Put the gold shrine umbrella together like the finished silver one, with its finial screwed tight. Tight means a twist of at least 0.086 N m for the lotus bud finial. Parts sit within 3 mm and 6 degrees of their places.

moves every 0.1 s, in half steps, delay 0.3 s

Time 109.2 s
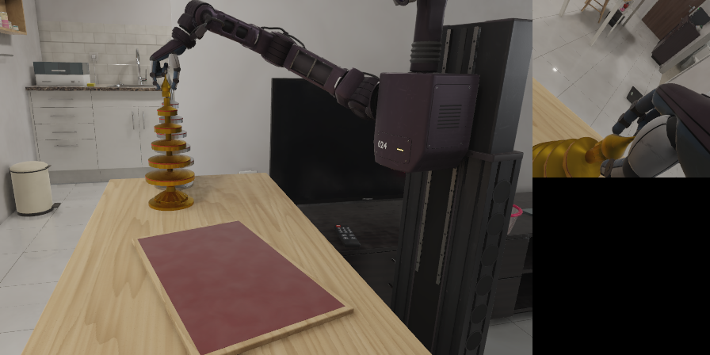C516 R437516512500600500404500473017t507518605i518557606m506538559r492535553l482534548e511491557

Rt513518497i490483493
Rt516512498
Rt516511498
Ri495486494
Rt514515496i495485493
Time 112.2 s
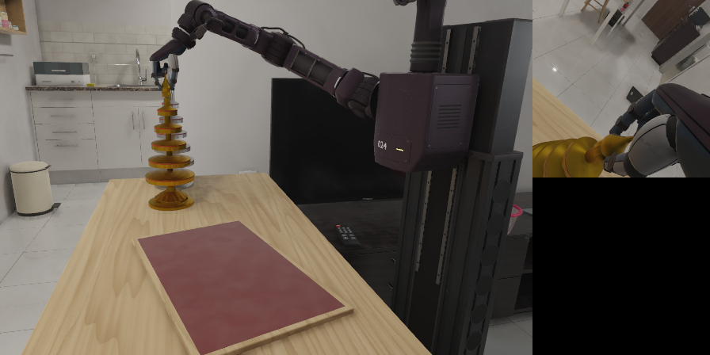C516 R437516512500600500404500473010t509522605i517552606m506538559r492535553l482534548e511491557

Rt502499500i496502500
Rt502495500i496505500
Rt501495499
Rt496497499i503503499
Rt489501500i510499500
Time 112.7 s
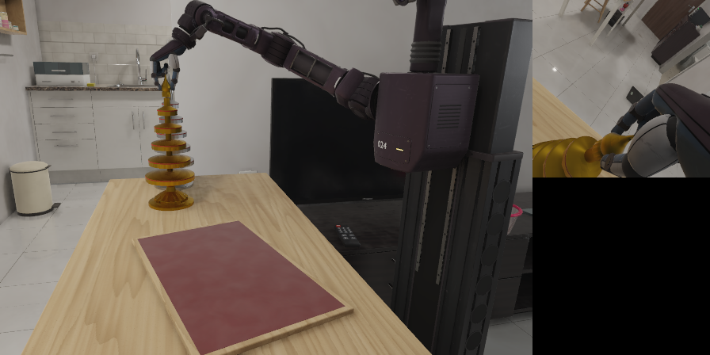C516 R437516512500600500404500473012t512521605i515554606m506538559r492535553l482534548e511491558

Rt485506500i513495500
Rt488508500i510493500
Rt498511500i503490499
Rt509515499i495486496
Rt514517497i490482493
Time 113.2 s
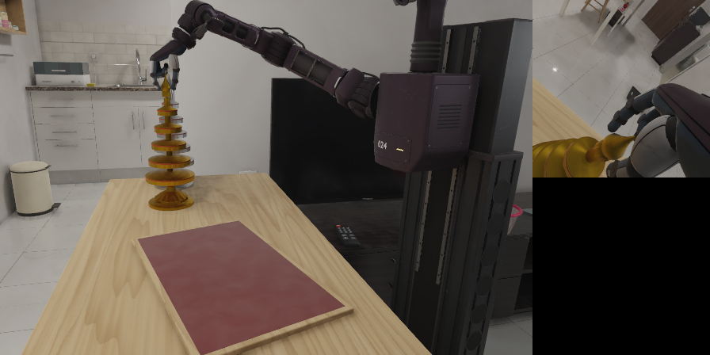C516 R437516512500600500404500473013t501520605i524554606m506538559r492535553l482534548e511491557

Rt516511498i492486494
Rt516511498i494486494
Rt515514497i497486494
Rt513515496i494485493
Rt512516495i493484492
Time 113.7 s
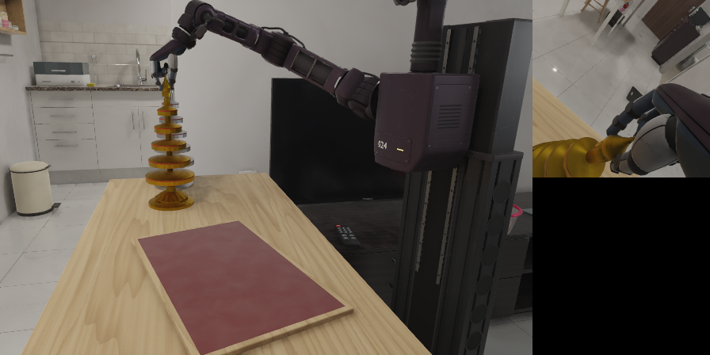C516 R437516512500600500404500473006t503524605i522549606m506538559r492535553l482534548e511491557

Rt512518494
Rt511519493
Rt508521493i501482493
Rt506521492
Rt499500499i500501500
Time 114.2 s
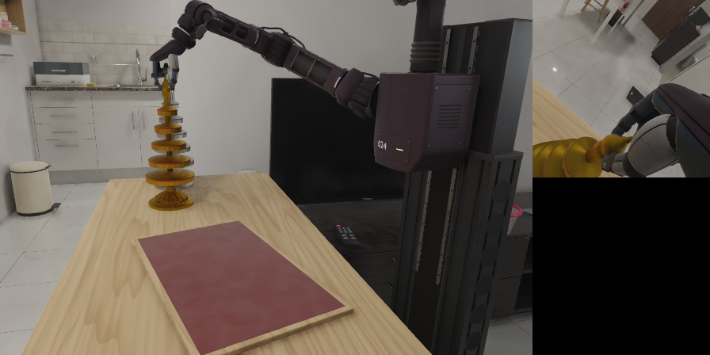C516 R437516512500600500404500473011t511521606i514552605m506538559r492535553l482534548e511491557

Rt499496499i500504500
Rt499495500i500505500
Rt496497500i502503500
Rt491500500i508500500
Rt486504500i513496500
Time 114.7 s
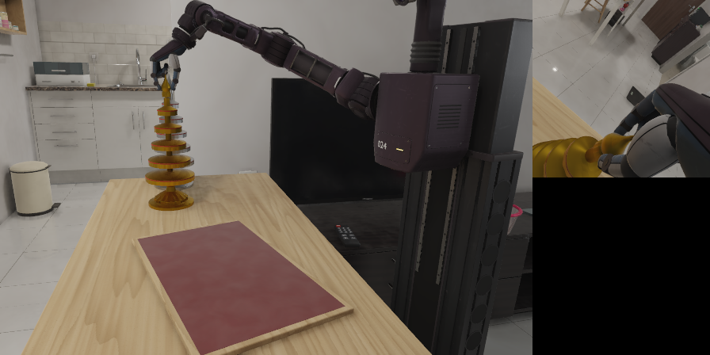C516 R437516512500600500404500473014t514519604i513555606m506538559r492535553l482534548e511491558

Rt486507500i512493500
Rt493509500i506492499
Rt504513499i497488497
Rt513517498i491483494
Rt514517497i491483493
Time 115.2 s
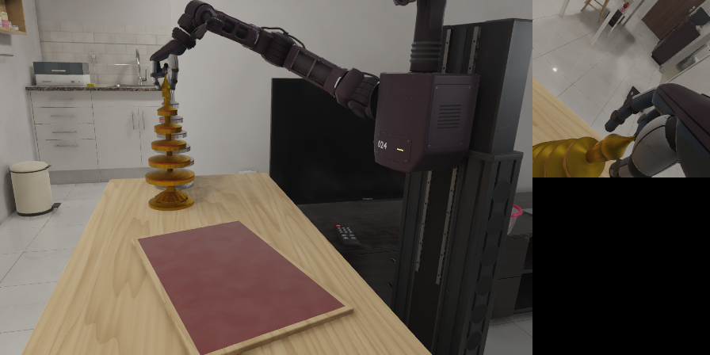C516 R437516512500600500404500473011t499521605i526552606m506538559r492535553l482534548e511491557

Rt516511498i493487494
hold
Rt515512497i492486493
Rt515514495
Rt514516494
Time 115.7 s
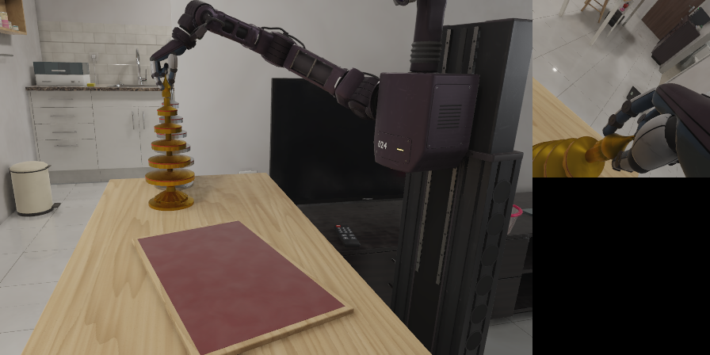C516 R437516512500600500404500473003t502527605i524547605m506538559r492535553l482534548e511491558

Rt513519493
hold
hold
hold
Rt504498500i494504500
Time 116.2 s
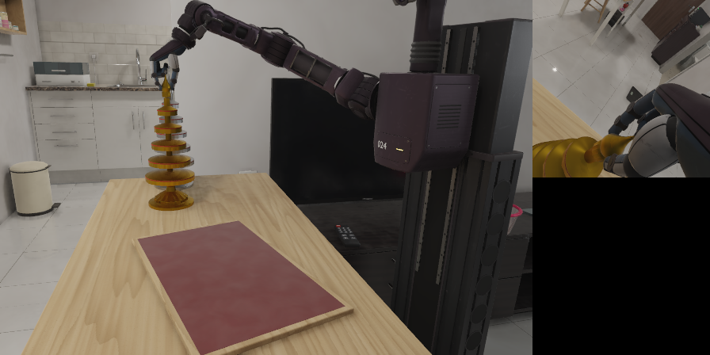C516 R437516512500600500404500473010t509522605i519551606m506538559r492535553l482534548e511491557

Rt504495500i494506500
Rt502495499
R503500499t495498499i504502499
Rt488502500i511498500
Rt486506500i514494499
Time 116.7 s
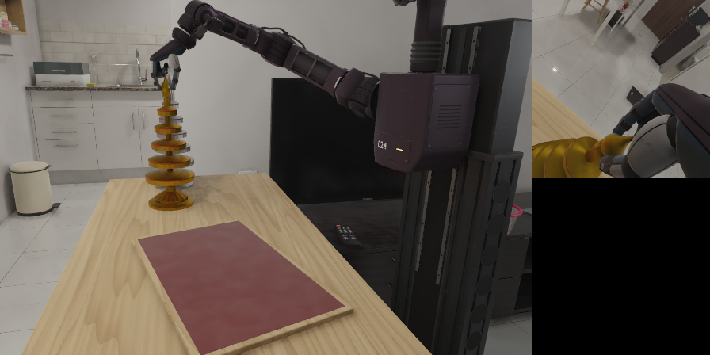C516 R437516512500600500404500473015t513519605i513556606m506538559r492535553l482534548e511491558

Rt490508500i509493500
Rt500511500i501490498
Rt510515499i493485496
Rt514517497i490482493
Rt516511499i492486495
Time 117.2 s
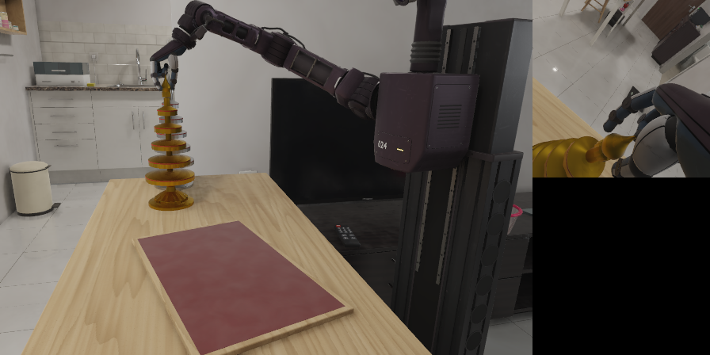C516 R437517512500600500404500473008t498523604i527551605m506538559r492535553l482534548e511491558

Rt515511498i492486494
Rt515512497i492486493
Rt514514496
Rt514517495i495484492
Rt513519493i498483492
